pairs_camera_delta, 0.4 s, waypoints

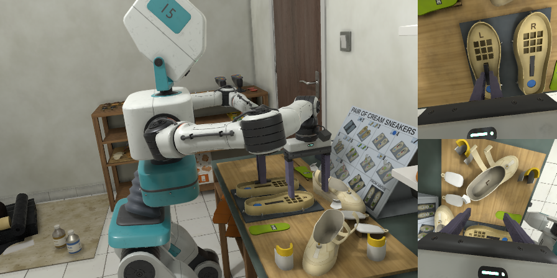R 300 155 1067, 11 95 29, -98 15 -15, 97. L 207 157 1372, 11 95 28, 13 27 -95, 13. Base. Camera 635, -10 -95 -29

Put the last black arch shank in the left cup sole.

R: position x=+29 y=+30 z=-44 rotation rx=+2.8 ry=+28.0 rz=+8.4 | L: position x=+0 y=+0 z=+0 rotation rx=+0.1 ry=+0.0 rz=+0.0 grip=-3 | base forward=+0 left=+0 turn_left=+0.0
